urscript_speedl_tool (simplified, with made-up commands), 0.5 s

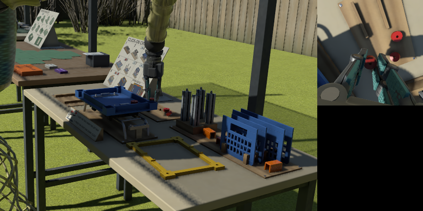R -1 470 1809, 2 100 0, 99 -2 -14, 23. Base. Camera 562, 1 27 96, 100 -5 0

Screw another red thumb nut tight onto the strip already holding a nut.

speedl(in_tool([-0.079, -0.037, -0.085, 0.00, 0.00, -0.69]), a=5)
rq_move(224)
set_base([0.000, 0.000, 0.000])
